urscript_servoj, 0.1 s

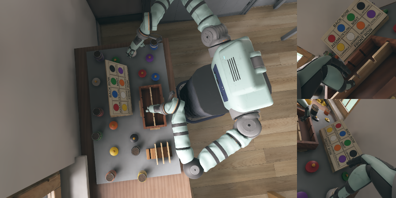R joints 43 92 -10 123 107 -81 51, 496 -303 167, 0 0 -100, 94 34 0, 81, tips 13 -10 103, 18 89 104, 3 90 105. L joints 94 46 -74 123 78 -104 124, 495 19 75, 6 -3 -100, -99 15 -6, 17, tips 12 -25 104, 17 -54 105, 4 -54 105. Torso joints 140. Base. Camera 541 98 1105, -4 -14 -99, -96 27 0
servoj([0.7443, 1.6044, -0.1728, 2.1508, 1.8643, -1.4051, 0.8881]) # right
rq_move(0) # right
set_thumb([0.013, -0.010, 0.103]) # right
set_index([0.018, 0.089, 0.104]) # right
set_middle([0.003, 0.090, 0.105]) # right
servoj([1.6456, 0.7957, -1.2959, 2.1505, 1.3602, -1.8230, 2.1685]) # left
rq_move(201) # left
set_thumb([0.012, -0.025, 0.104]) # left
set_index([0.017, -0.054, 0.105]) # left
set_middle([0.004, -0.054, 0.105]) # left
set_torso([0.140])
set_base([0.000, 0.000, 0.0000])

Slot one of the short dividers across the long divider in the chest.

servoj([0.7475, 1.6035, -0.1752, 2.1517, 1.8637, -1.4071, 0.8905]) # right
servoj([1.6729, 0.8922, -1.2462, 2.1875, 1.4336, -1.8013, 2.1063]) # left
set_index([0.017, -0.055, 0.105]) # left
set_middle([0.004, -0.055, 0.105]) # left
